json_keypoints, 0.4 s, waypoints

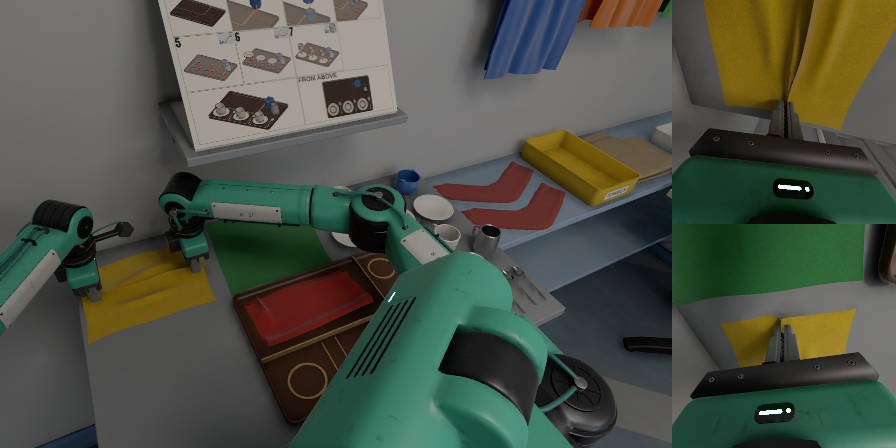R 717 70 22, 7 0 -100, -100 0 -7, 2. L 720 273 23, 8 0 -100, -100 0 -8, 2. Base. Camera -21 170 774, 64 -40 -65, -47 -88 8
{"right": {"points": [708.4, 69.7, 141.4, 728.4, 69.6, 22.5, 706.3, 69.5, 20.9]}, "left": {"points": [709.9, 273.1, 142.6, 708.4, 273.2, 22.1, 730.7, 273.2, 23.9]}, "base": [0.0, 0.0, 0.000]}

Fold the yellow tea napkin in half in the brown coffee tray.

{"right": {"points": [674.1, 69.7, 164.5, 719.3, 70.2, 52.8, 700.2, 70.2, 46.9]}, "left": {"points": [673.2, 272.8, 165.9, 699.5, 273.2, 48.4, 718.6, 273.3, 54.3]}, "base": [0.5, 0.3, 0.000]}
